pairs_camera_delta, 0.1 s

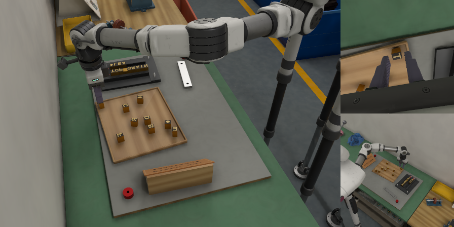R -233 -57 1101, 2 72 69, -31 -66 69, 28. Base. Camera 772, -3 -73 -68

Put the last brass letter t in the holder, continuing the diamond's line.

position x=+0 y=+4 z=+4 rotation rx=+0.0 ry=-0.4 rz=-0.3 | base forward=+0 left=+0 turn_left=+0.0
